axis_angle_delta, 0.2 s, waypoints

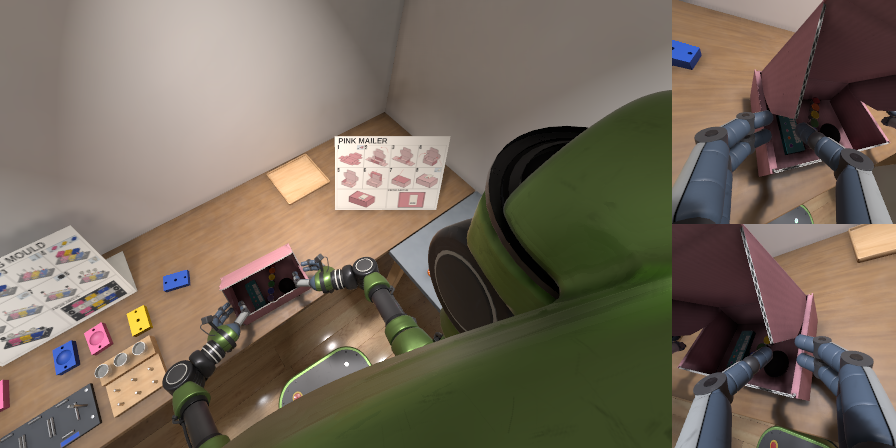R 438 -112 115, 74 38 -55, 27 -92 -28, 25, tips 0 -21 145, 12 20 146, -12 21 146. L 438 119 115, 74 -39 -55, -29 -92 27, 25, tips 0 21 146, 12 -20 146, -12 -21 147. Base. Camera 88 -34 1022, 42 -26 -87, -52 -85 0

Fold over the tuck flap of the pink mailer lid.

right position: -1.5 -0.2 0.8; rotation: 0.00 0.02 1.00 2.8; gripper: 2.5; thumb: 0.0 0.0 0.0; index: 0.0 0.0 0.0; middle: 0.0 0.0 0.0
left position: -1.5 0.2 0.8; rotation: 0.00 0.02 -1.00 2.5; gripper: 2.4; thumb: 0.0 0.0 0.0; index: 0.0 -0.1 -0.1; middle: 0.0 0.0 0.0
base: 0.0 0.0 0.0
